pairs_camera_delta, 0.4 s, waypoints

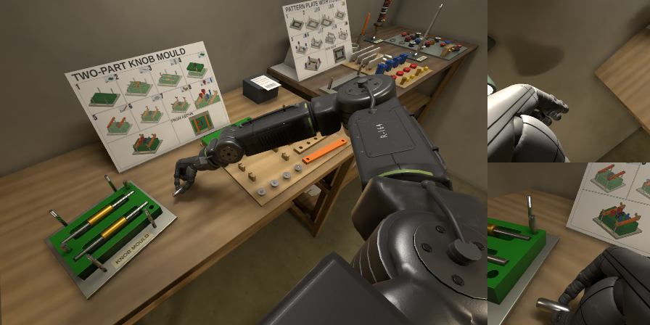R -175 70 631, -37 89 29, -76 -46 45, 2, tips 13 28 104, 13 48 106, 5 37 57, -8 35 51, -18 34 46. L -531 104 163, 0 70 72, 62 56 -55, 81, tips 13 10 103, 18 -89 104, 3 -90 105, -11 -90 102, -24 -88 86. Base. Head -38 46. Camera 536, 0 -70 -72

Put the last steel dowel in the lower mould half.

R: position x=+7 y=-23 z=-17 rotation rx=+2.9 ry=+2.0 rz=-1.2 grip=-2 thumb thumb_x=+1 thumb_y=+6 thumb_z=-1 index index_x=+1 index_y=-6 index_z=-2 middle middle_x=+0 middle_y=+0 middle_z=+0 ring ring_x=+0 ring_y=+0 ring_z=+0 little little_x=+0 little_y=+0 little_z=+0 | L: position x=+0 y=+0 z=+0
